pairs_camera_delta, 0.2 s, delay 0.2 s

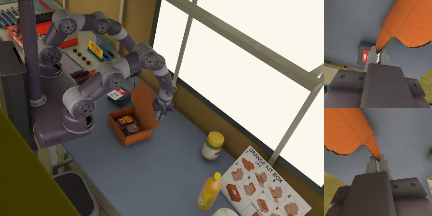R -16 48 1709, -21 67 71, 96 1 27, 12. L -169 -135 1875, -11 79 60, -58 44 -68, 12. Base. Camera 1358, 17 -74 -65

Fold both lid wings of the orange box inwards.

R: position x=-18 y=-1 z=-4 rotation rx=-1.0 ry=+4.4 rz=+3.7 grip=-12 | L: position x=-9 y=+9 z=-13 rotation rx=+1.0 ry=-4.6 rz=-3.7 grip=-12
